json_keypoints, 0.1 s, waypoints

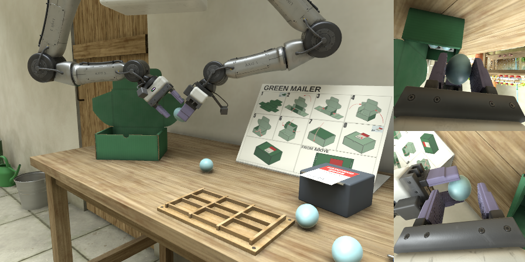R -19 46 189, -9 70 -71, 10 -70 -71, 58. L -25 83 164, 8 -61 -79, 99 13 0, 41. Base. Camera 938 347 291, -96 -22 -18, -22 97 0
{"right": {"points": [-8.2, -37.6, 273.8, -23.1, 73.8, 216.3, -15.5, 18.7, 161.0]}, "left": {"points": [-34.9, 156.1, 258.6, 4.8, 86.9, 163.9, -55.6, 78.8, 164.1]}, "base": [0.0, 0.0, 0.000]}

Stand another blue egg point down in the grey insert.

{"right": {"points": [-9.4, -31.0, 266.5, -24.3, 80.4, 209.1, -16.7, 25.3, 153.8]}, "left": {"points": [-35.6, 156.2, 259.2, 2.7, 87.3, 164.3, -53.9, 79.2, 164.6]}, "base": [0.3, 0.5, 0.000]}
